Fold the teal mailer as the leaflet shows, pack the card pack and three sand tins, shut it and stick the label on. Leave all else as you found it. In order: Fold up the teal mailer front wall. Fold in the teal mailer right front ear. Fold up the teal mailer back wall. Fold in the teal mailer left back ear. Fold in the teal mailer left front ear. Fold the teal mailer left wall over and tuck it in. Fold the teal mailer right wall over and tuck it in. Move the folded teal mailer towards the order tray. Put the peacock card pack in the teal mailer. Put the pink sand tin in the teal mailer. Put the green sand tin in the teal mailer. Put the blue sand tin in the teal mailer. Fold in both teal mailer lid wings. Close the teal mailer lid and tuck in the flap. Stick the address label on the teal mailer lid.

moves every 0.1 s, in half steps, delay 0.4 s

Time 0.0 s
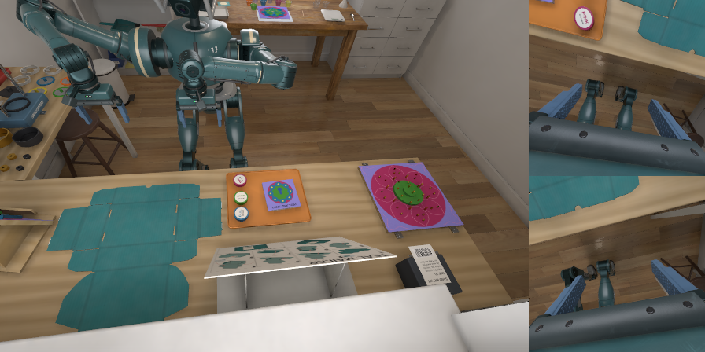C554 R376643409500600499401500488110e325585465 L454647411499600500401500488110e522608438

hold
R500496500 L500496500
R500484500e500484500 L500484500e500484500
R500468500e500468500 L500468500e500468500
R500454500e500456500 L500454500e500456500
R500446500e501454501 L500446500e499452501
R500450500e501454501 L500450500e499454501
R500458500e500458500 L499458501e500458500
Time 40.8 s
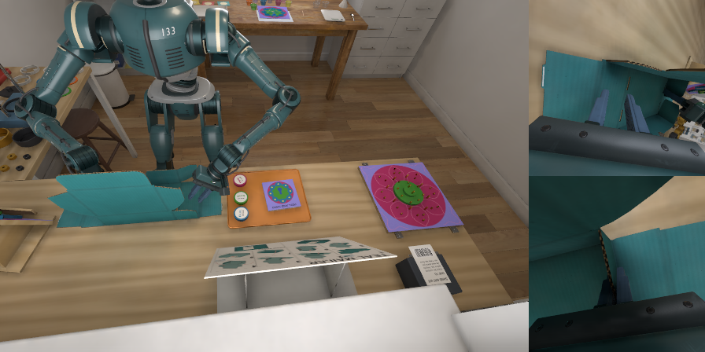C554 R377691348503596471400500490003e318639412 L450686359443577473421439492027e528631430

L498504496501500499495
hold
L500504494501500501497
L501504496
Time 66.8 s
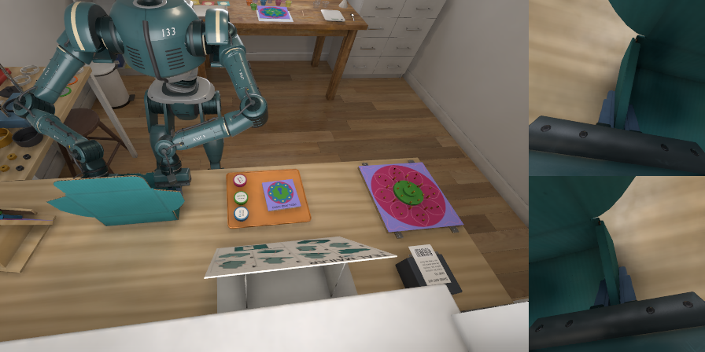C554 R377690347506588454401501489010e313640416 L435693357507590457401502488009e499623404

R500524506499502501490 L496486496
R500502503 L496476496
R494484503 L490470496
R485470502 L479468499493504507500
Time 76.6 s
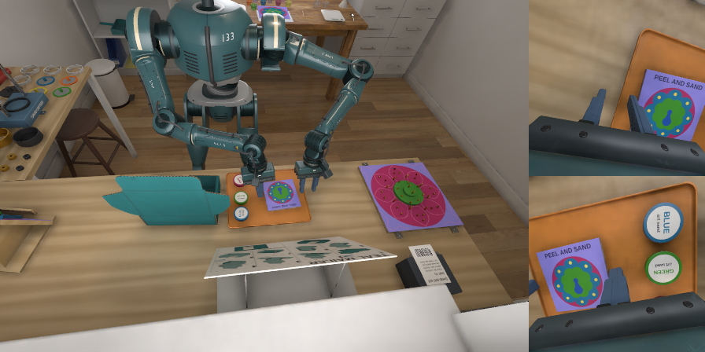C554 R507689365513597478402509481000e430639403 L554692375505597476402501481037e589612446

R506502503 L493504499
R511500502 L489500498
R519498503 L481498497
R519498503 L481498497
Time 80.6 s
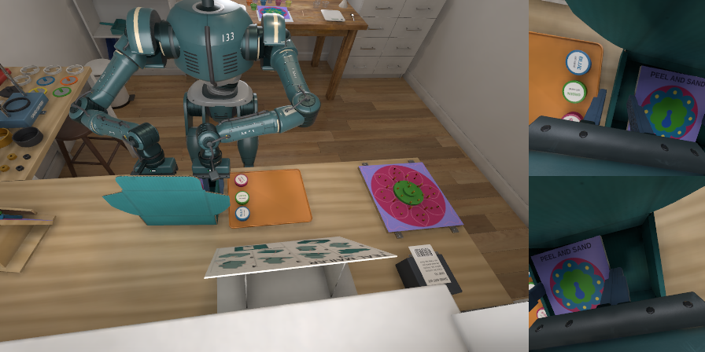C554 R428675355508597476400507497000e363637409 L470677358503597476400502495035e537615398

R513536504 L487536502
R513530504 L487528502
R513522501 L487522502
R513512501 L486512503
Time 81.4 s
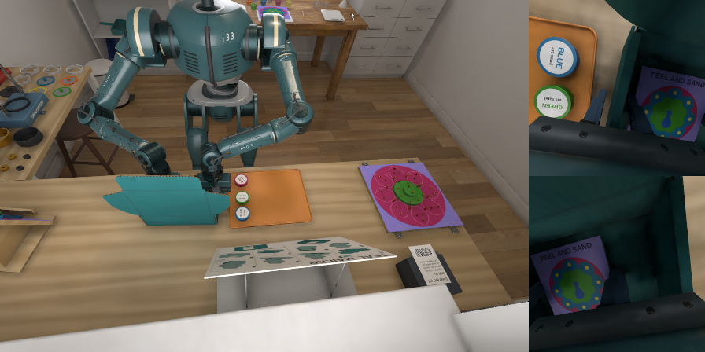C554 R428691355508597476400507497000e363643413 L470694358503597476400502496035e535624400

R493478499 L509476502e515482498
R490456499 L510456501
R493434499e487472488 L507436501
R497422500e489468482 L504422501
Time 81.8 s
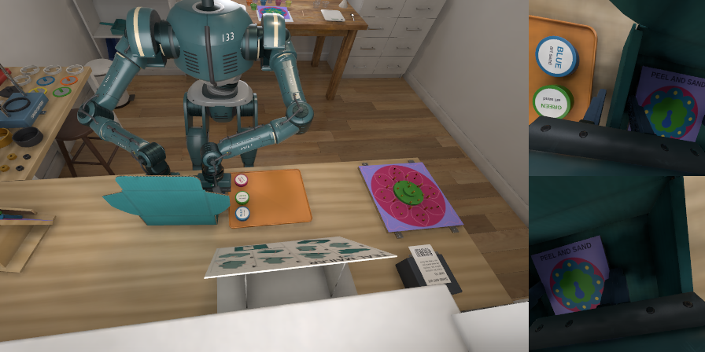C554 R427691356509597477400508496000e363643414 L470693358502597476400501496037e536624400

R496416499 L503416503
R489418500500496500500 L507424510
R463432504499490501500 L523448532499496499500
R437448510499482504500 L540476556497494500500
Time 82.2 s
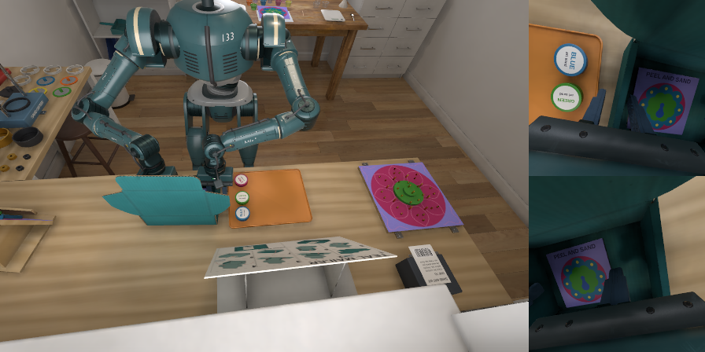C554 R426678355510597476400509496000e360638412 L471681359501597476400500497037e539617399

R417460513499478507500 L552494573496492499500e563494526
R409464514497474506500 L557504580496492499500e565494530
R407466515497474506500 L554514577497492500500
R410466515499474504500 L547524567499492499500
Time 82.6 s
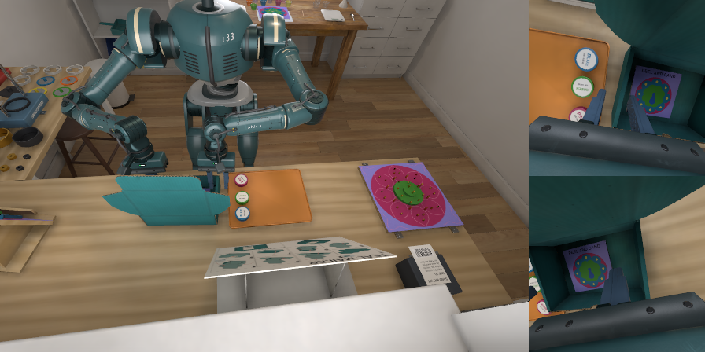C554 R419664357510597476401508489000e354631412 L476669365501597474400500495037e546612401

R425462504500474506500 L533538547499494499500
R442460492499472504500 L520552529
R462454479500468503500 L510564512
R477446468500464500500 L504566504
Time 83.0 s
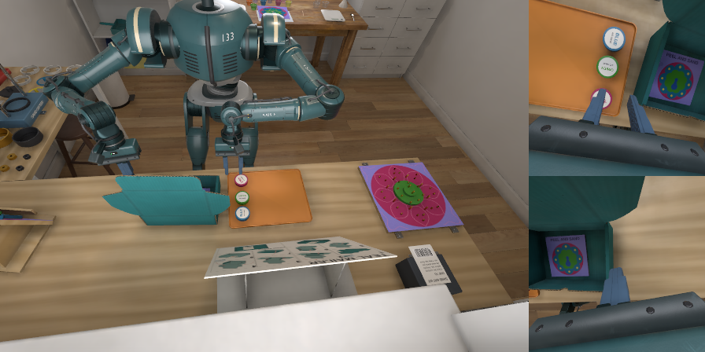C554 R400656360510596476404503471000e341623423 L486672381503596472401500489037e558613407

R491442462500464500500 L500544500
R498442458500464500500
R502444456500464500500
R503448459500466500500
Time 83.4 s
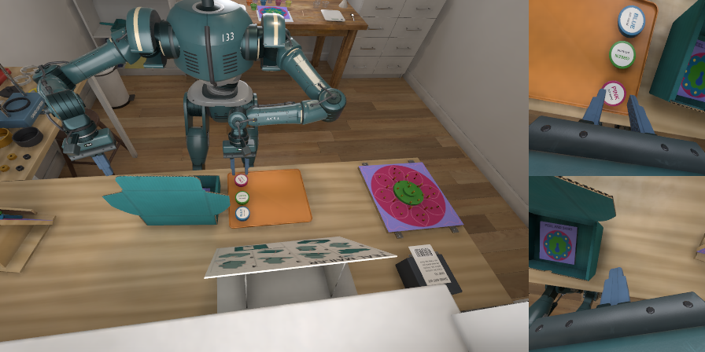C554 R391646356514597478414501449000e339618424 L489684385504596471401500488037e560619410

R500468476499478501500 L500500500
R500488492
hold
hold
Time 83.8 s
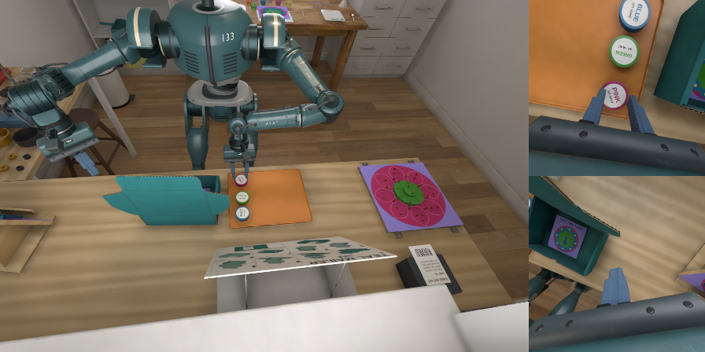C554 R391634348519597482430501429000e345615415 L489686385504596471401501488037e560620410

L503504500500500500535
L504508498
L504512498
L504514498499498501500
L504516501
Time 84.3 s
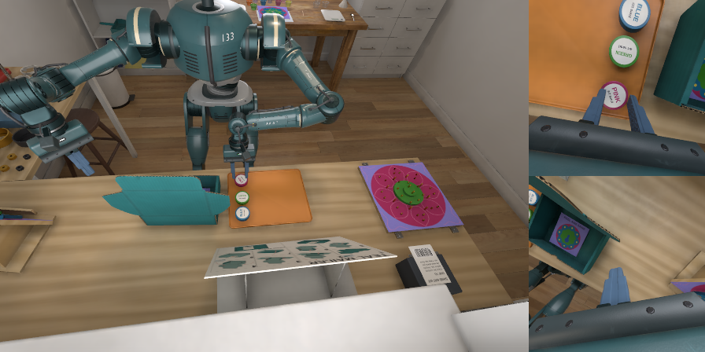C554 R391633346519597482432500426000e346614414 L489686385504596471401500488037e560620411

L503518500
L501522499e497504500
L500524500
L500514500
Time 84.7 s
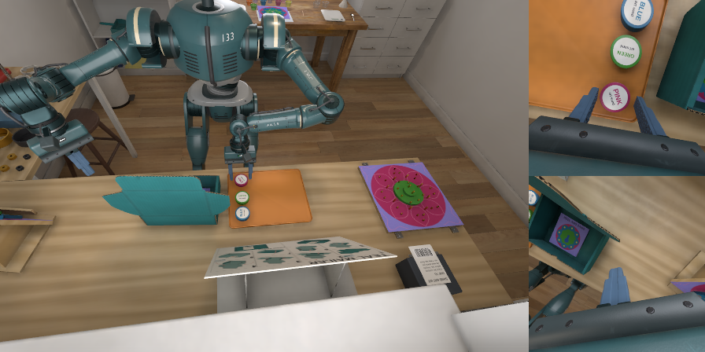C554 R391633346519597482432500427000e346614414 L490688384504596471401500487069e561622412

hold
L500500500
hold
L500500500500500500474
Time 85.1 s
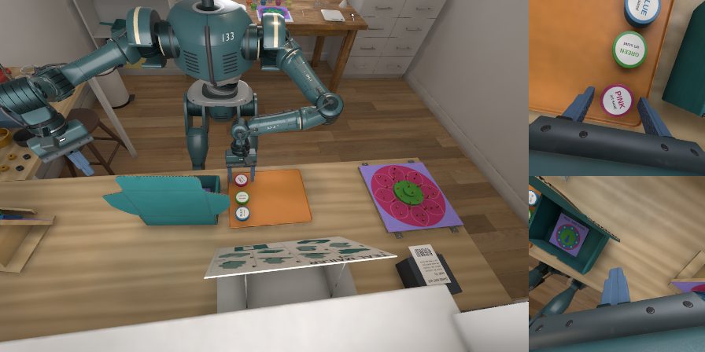C554 R391633346519597482432500427000e346614414 L490693384504596471401500487072e560623412

hold
hold
hold
hold
hold
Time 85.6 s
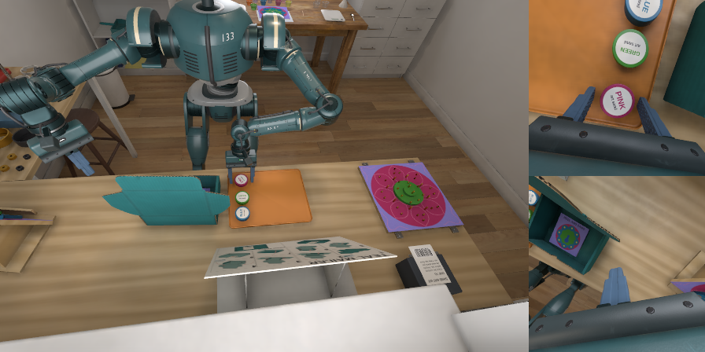C554 R391633347519597482432500427000e346614414 L490693384504596471401500487061e560623412

hold
L500492500
L499480501
L499458501500502500500
L500438500501502499500
L499420499
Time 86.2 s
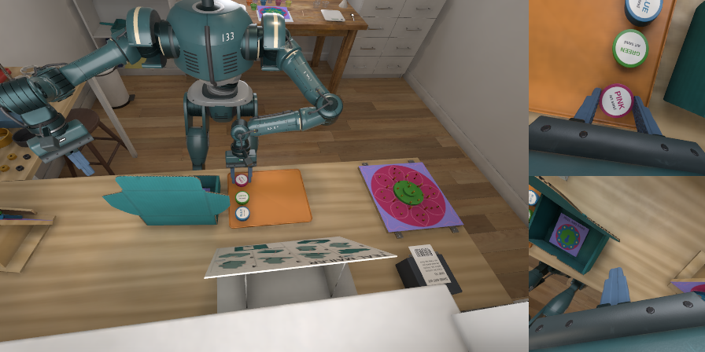C554 R391633347519597482432500427000e346614414 L490693384504596471401500487052e560623412

L493414496500502500500e501454487
L474428484500506500500e481458477
L452450469501512499500
L429474453500516500500
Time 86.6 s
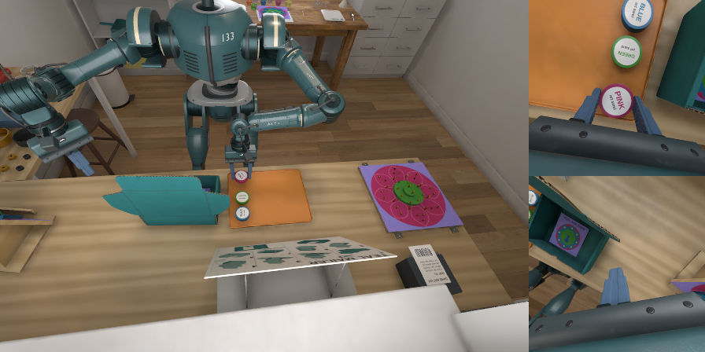C554 R391633346519597482432500427000e346614414 L490683384504596471401500488052e561618411

L416492444500520500500
L410500441499522501500
L408500440499522501500
L408500440499522501500e414496472
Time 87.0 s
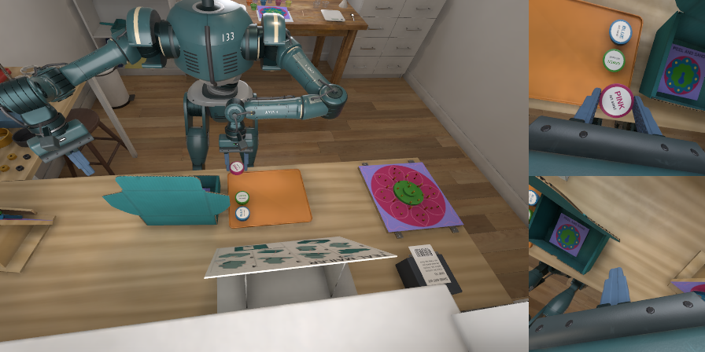C554 R391633347519597482432500427000e346614414 L483670380502596471400501494052e554612404

L408500440497522500500e414496478
L408502440497524500500e412498484
L410504441499522501500e409502490
L420516448499520501500e415504495
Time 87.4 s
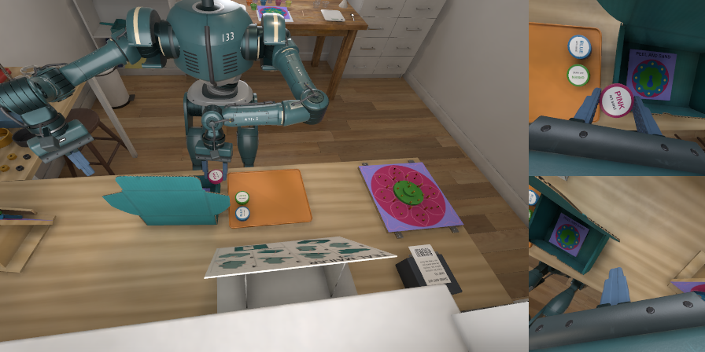C554 R391633347519597482432500427000e346614414 L464669367497596472400500509052e536612397

L435532459499516501500
L461560475
L484578488497504500500
L497576494
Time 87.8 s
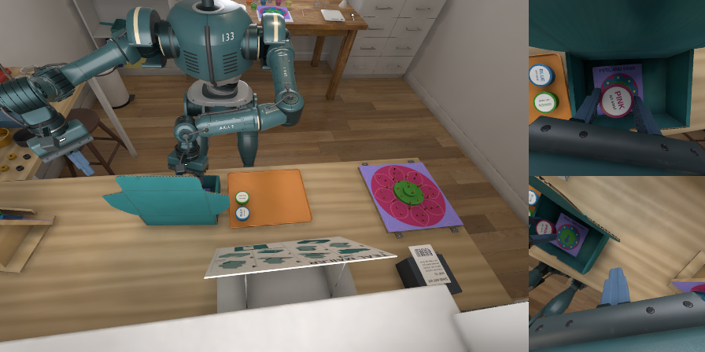C554 R391633346519597482432500427000e346614414 L446670355493596472403500525052e517612395

L500558497
L500542500500500500500
L501530501
L503518500
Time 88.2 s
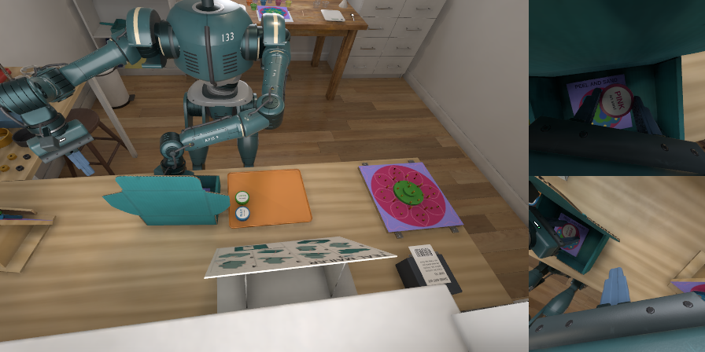C554 R391633346519597482432500427000e346614414 L438683350491596472405500531052e510619397

hold
hold
L500500500
L500500500500500500514
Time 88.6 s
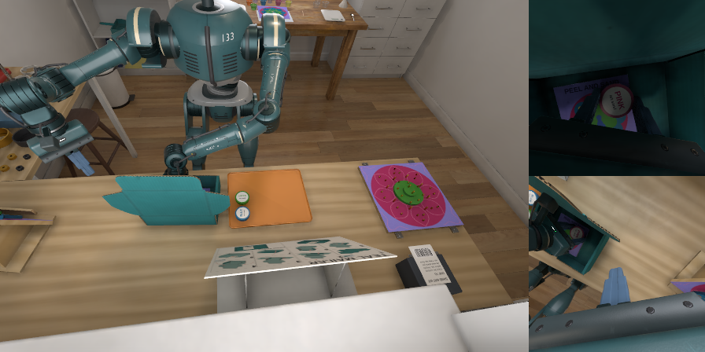C554 R391633346519597482432500427000e346614414 L438691350491596472405500531052e509623398

hold
hold
hold
L500494500
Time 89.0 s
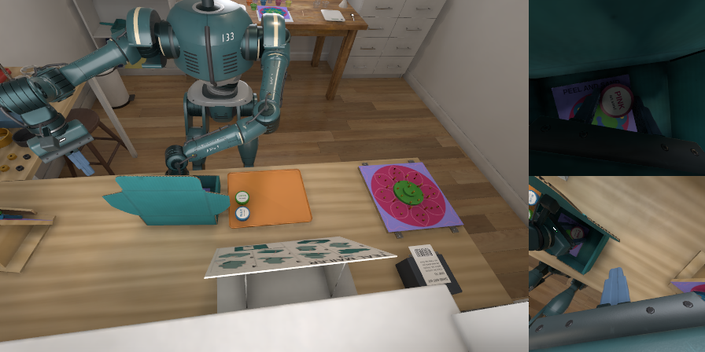C554 R391633347519597482432500427000e346614414 L438691350491596472405500531058e509623398

L500462500
L501426501e512458487
L506408503500498500500e516448485
L516414506500496500500e525452488
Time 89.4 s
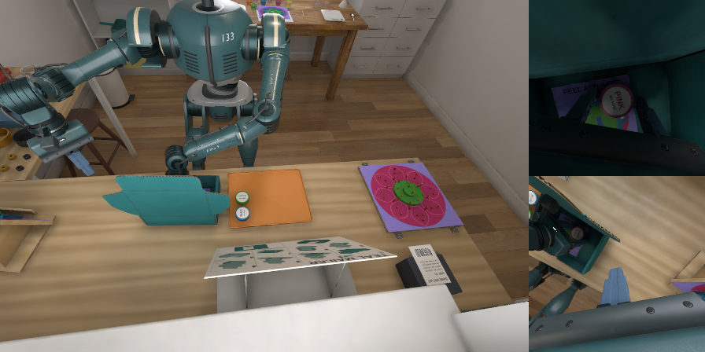C554 R391633346519597482432500427000e346614414 L438691350491596472405500531066e509623398

L541440511500490500500
L567466519501484501500
L590488523503480500500
L600498527501478499500
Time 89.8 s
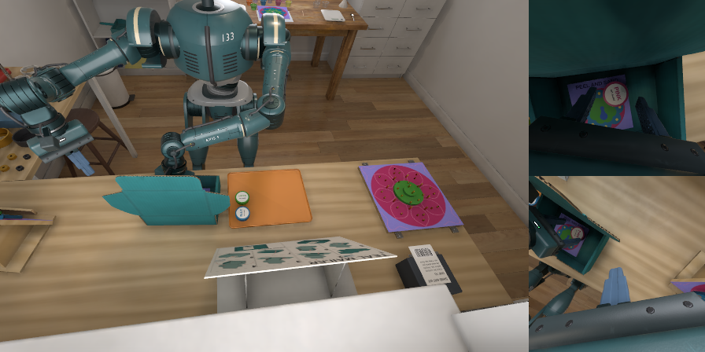C554 R391633347519597482432500427000e346614414 L440674351491596472405500530066e513613395

L602502528500476500500e591498516
L602504528501476501500e591494522
L603504530503476500500
L602506528501476499500
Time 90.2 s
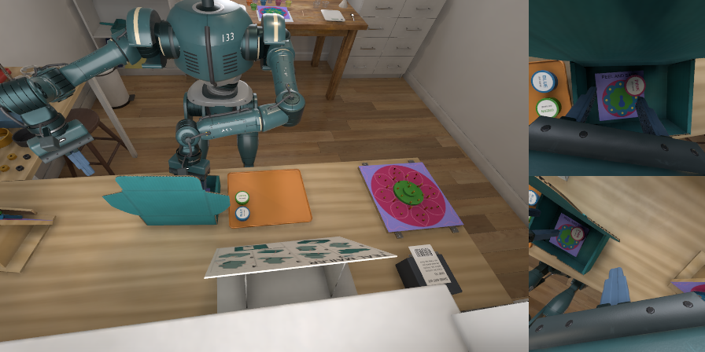C554 R391633346519597482432500427000e346614414 L457670355495596471401500517066e530612396

L595510527501476499500
L583520522501480499500
L562534516500486500500
L539548511500490500500
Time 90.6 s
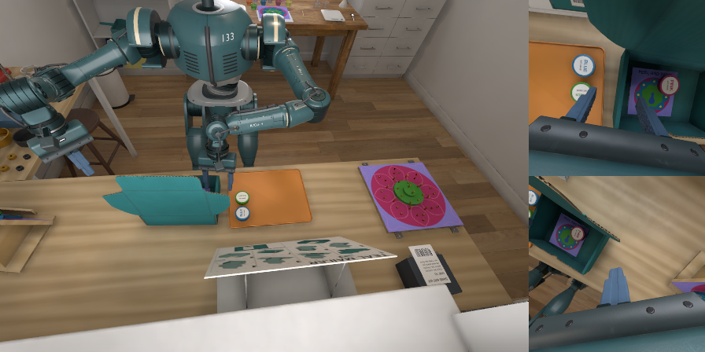C554 R391633346519597482432500427000e346614414 L478670362500596471400500500066e549611402

L517564505
L506568500e496526504
L500546500
hold
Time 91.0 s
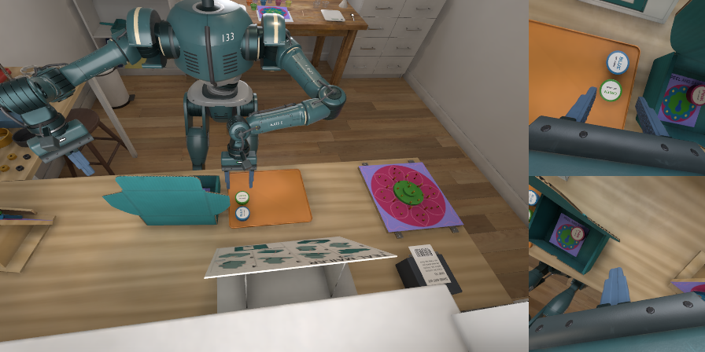C554 R391633347519597482432500427000e346614414 L492676366503596471401500488066e559614408

hold
hold
L500514494500500500506
L500528492
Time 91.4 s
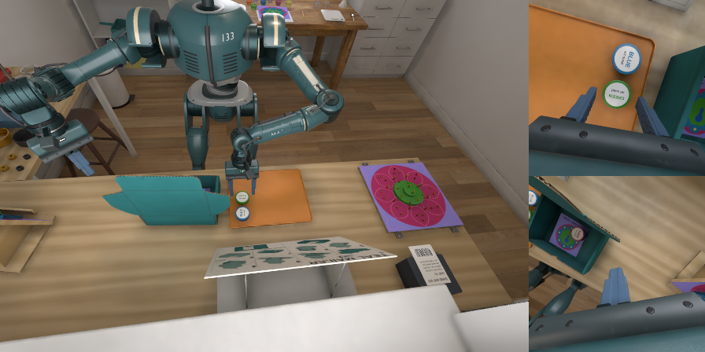C554 R391633346519597482432500427000e346614414 L492686366504596471401500487066e558618409

L500536494
L499532499
L500520500
hold
hold
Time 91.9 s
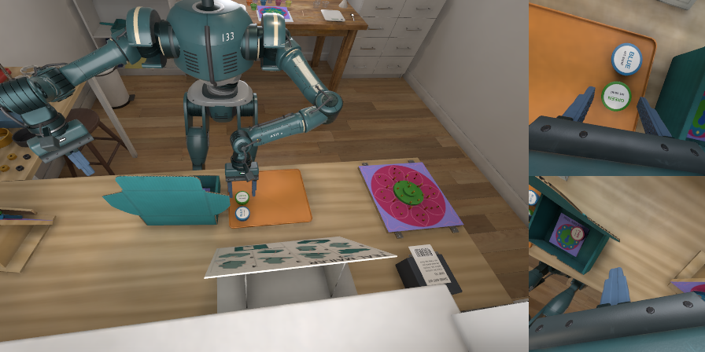C554 R391633346519597482432500427000e346614414 L492690365504596471401500488072e557620409

hold
L500500500500500500474
hold
hold
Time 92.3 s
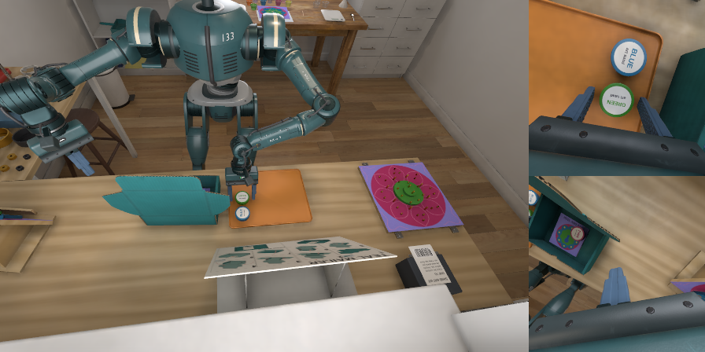C554 R391633347519597482432500427000e346614414 L492693365504596471401500488072e557622409

hold
hold
hold
L500494500
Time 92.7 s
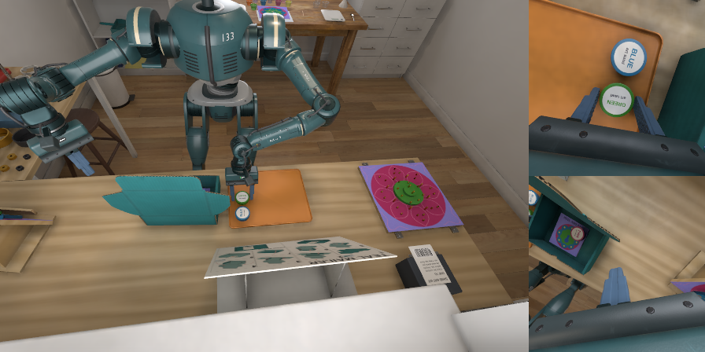C554 R391633347519597482432500427000e346614414 L492693365504596471401500488053e557622409

L500482500
L500462500
L501442501500502500500
L500426500e508460494
L496420499501504501500e507454493
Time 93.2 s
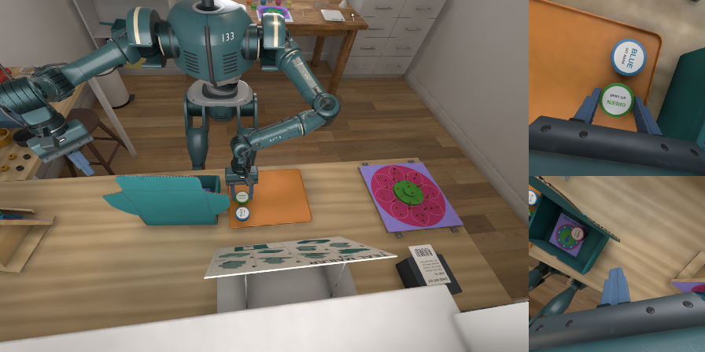C554 R391633346519597482432500427000e346614414 L492692365504596471401500488052e557621409

L486428495500508500500
L474446490501516499500
L457466485501528499500
L442482477500536500500
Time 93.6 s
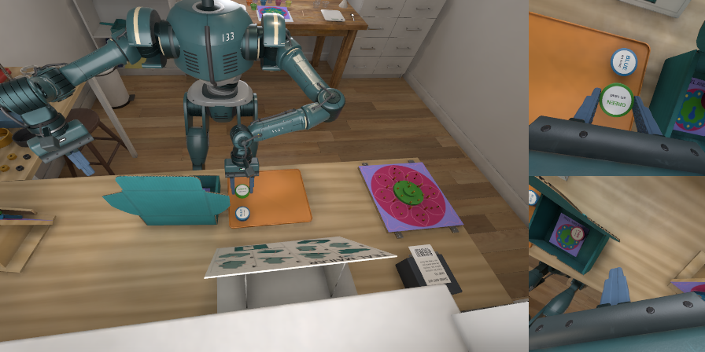C554 R391633347519597482432500427000e346614414 L492677365503596471401499489052e559614408

L435494476499540501500
L437498477497540500500
L438500478499540499500
L438502478500540500500
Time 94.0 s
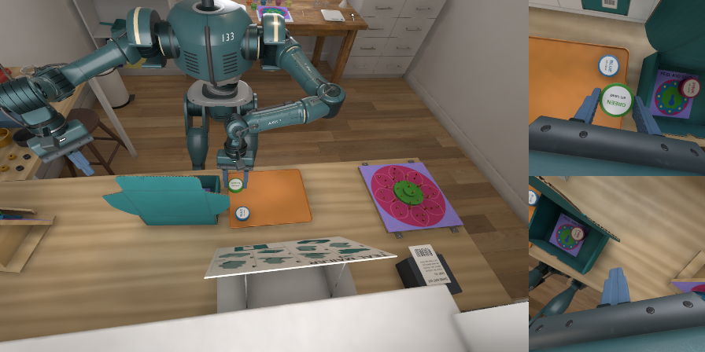C554 R391633347519597482432500427000e346614414 L484669361498596472400500507052e554610404

L438502476499538501500
L437502477499540501500e453498484
L441508478500538500500e453500486
L450520481500534500500e457508490
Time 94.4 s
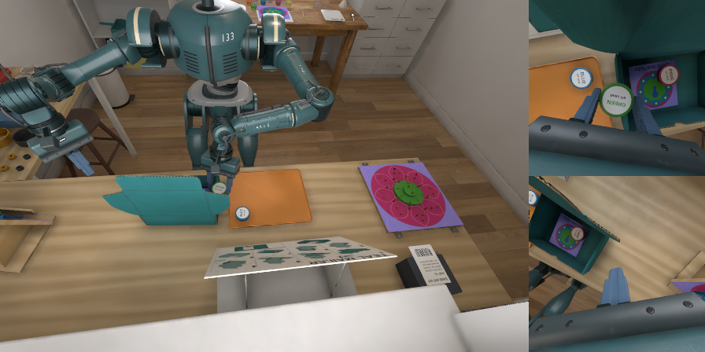C554 R391633347519597482432500427000e346614414 L470669356490596473407500536052e545611400

L463542487499524501500
L480568492497512500500
L493574496499504499500
L499564499500502500500
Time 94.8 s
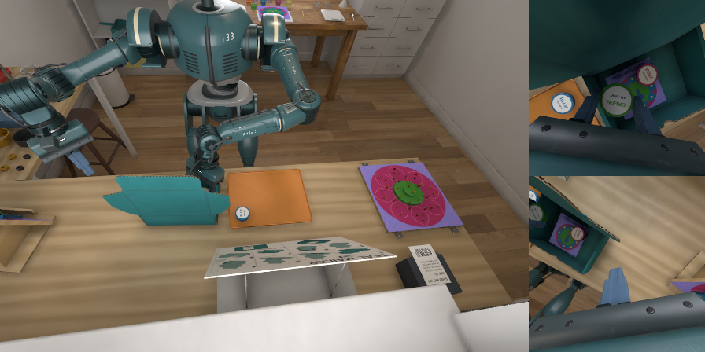C554 R391633346519597482432500427000e346614414 L458672352482596478420499560052e535611397

L500550500
L500538500
L500524500
L500510500
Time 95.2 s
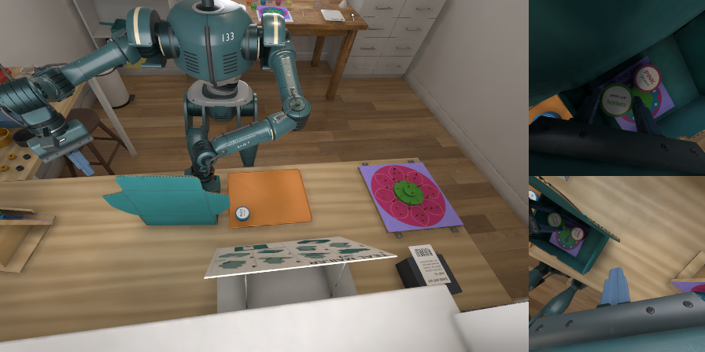C554 R391633346519597482432500427000e346614414 L455685351481596478424500565052e530619398

hold
hold
L500500500500500500514
hold
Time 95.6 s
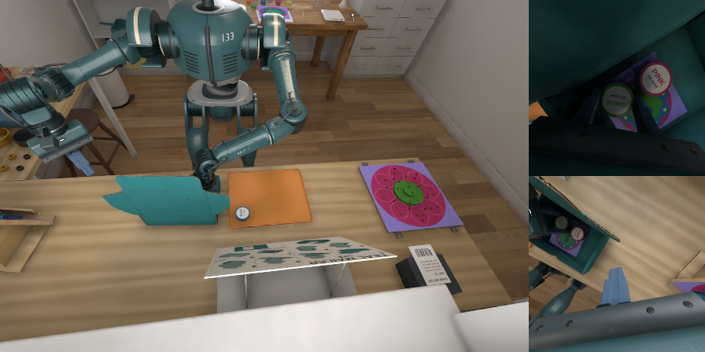C554 R391633346519597482432500427000e346614414 L456691351481596478424500565052e530622398

hold
hold
L500478500
L500438500e508464491
L503414500500498500500e517448491
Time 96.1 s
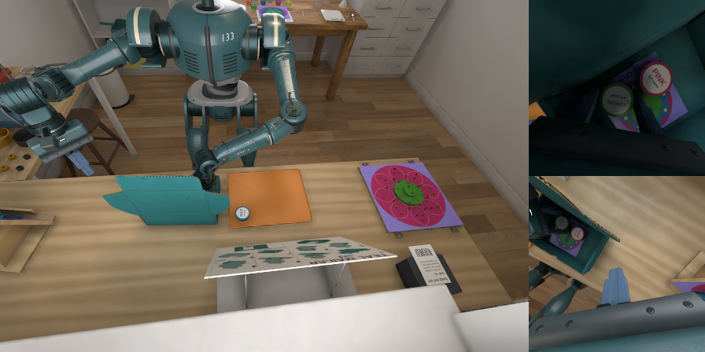C554 R391633347519597482432500427000e346614414 L456691351481596478424500565066e530622398

L507416501500496500500
L518436501500490500500
L531454499500480500500
L547474497501470499500
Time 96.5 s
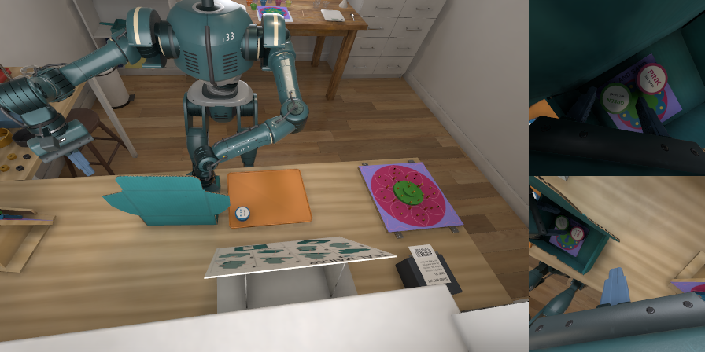C554 R391633346519597482432500427000e346614414 L455683351481596478424500565066e531616397

L555490496503464500500
L559498495501464501500
L559500495500464500500
L558500496500464500500
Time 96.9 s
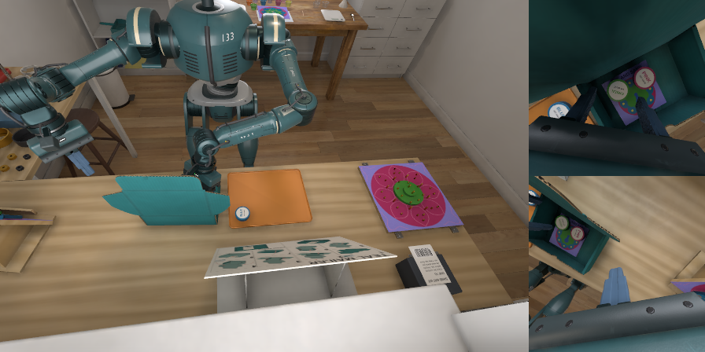C554 R391633347519597482432500427000e346614414 L460670351483596476417500556066e537611397

L558502496500462500500
L561504496500462500500e530496512
L565506497500460500500e532494513
L562510497500462500500
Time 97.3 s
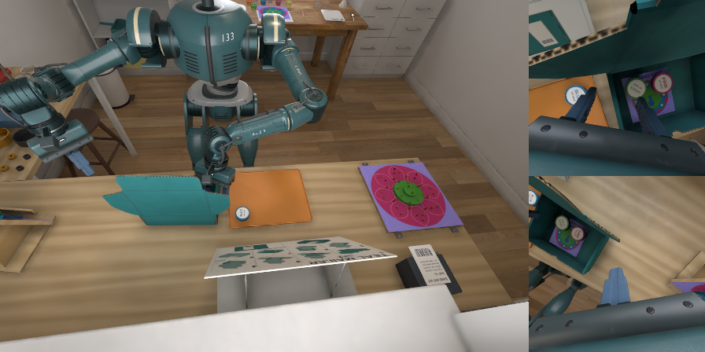C554 R391633346519597482432500427000e346614414 L473670350490596473405500532066e545611400

L552518496500468500500
L538528497500476500500
L525536499500484500500
L514548499500490500500
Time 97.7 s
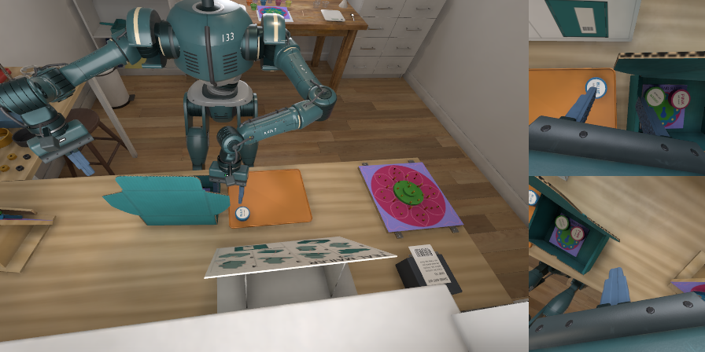C554 R391633347519597482432500427000e346614414 L486670349499596471400500504066e551610403

L506562500
L500556500
L500530500
hold
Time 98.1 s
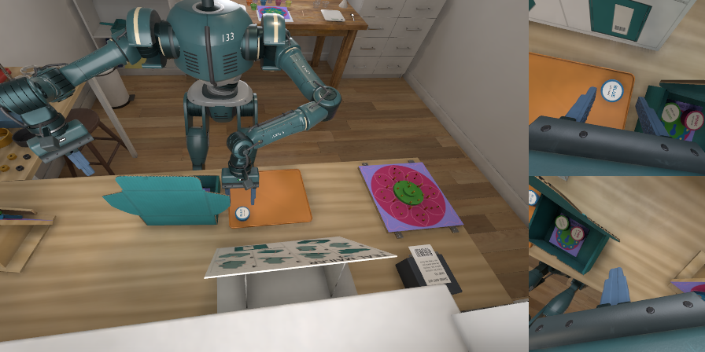C554 R391633347519597482432500427000e346614414 L493677349503596471401500488066e554614405

hold
L499514499501500499506
L499530499e490506496
L499536499503502500500
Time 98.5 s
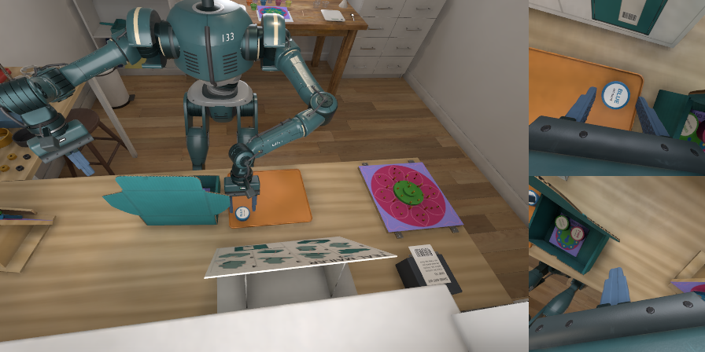C554 R391633346519597482432500427000e346614414 L493686349504595471401500487066e553618405

L500530497
L500520500500500500500
hold
hold
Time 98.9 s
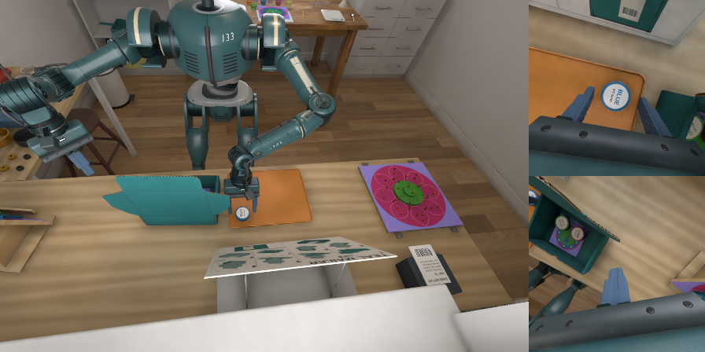C554 R391633346519597482432500427000e346614414 L493690349504596471401501487072e551619405

hold
L500500500500500500474
hold
hold
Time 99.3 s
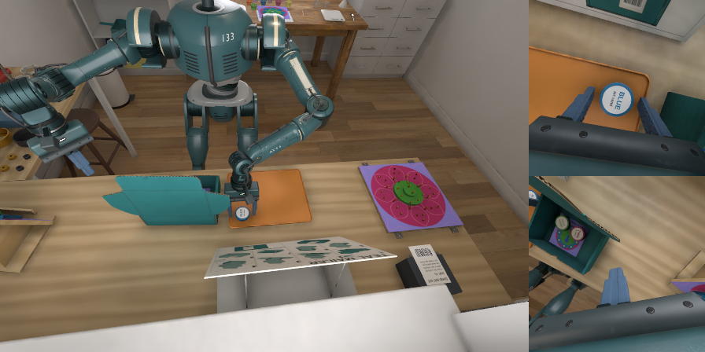C554 R391633346519597482432500427000e346614414 L493693349504596472401500488072e551620405

hold
hold
hold
L500496500
